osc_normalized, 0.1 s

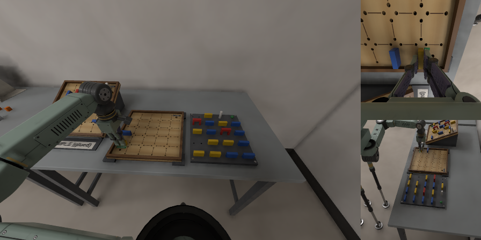R 586 298 44, 0 0 -100, -100 0 0, 11. Base. Camera 240 5 495, 74 4 -67, 6 -100 0

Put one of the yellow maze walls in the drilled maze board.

[0.000, 0.000, 0.000, 0.000, 0.000, 0.000, 1.00, 0.000, 0.000, 0.000]
